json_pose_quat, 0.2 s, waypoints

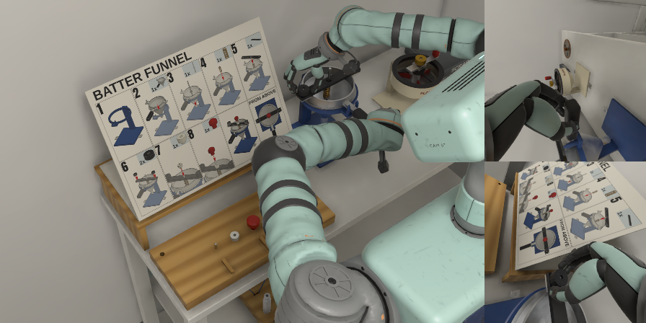R 597 -194 220, -1 -1 -100, 70 71 -1, 31, tips 12 18 104, 20 61 106, 6 62 106. L 444 -270 186, 71 0 -71, 0 100 0, 18, tips 12 -24 104, 18 -55 105, 3 -55 105. Base. Camera -239 542 1230, 55 -37 -75, -57 -82 -1
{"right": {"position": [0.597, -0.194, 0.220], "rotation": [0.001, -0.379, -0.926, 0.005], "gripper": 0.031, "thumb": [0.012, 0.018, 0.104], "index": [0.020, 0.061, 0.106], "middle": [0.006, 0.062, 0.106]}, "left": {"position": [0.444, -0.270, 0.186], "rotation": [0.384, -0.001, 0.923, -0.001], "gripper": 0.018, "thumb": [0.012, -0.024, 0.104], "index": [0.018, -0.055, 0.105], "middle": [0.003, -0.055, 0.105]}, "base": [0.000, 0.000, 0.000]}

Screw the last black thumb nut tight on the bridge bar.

{"right": {"position": [0.597, -0.193, 0.220], "rotation": [-0.001, -0.031, -1.000, 0.001], "gripper": 0.020, "thumb": [0.013, 0.023, 0.104], "index": [0.020, 0.055, 0.105], "middle": [0.005, 0.056, 0.105]}, "left": {"position": [0.445, -0.269, 0.186], "rotation": [0.381, -0.002, 0.924, -0.001], "gripper": 0.004, "thumb": [0.013, -0.048, 0.095], "index": [0.017, -0.037, 0.099], "middle": [0.003, -0.047, 0.101]}}
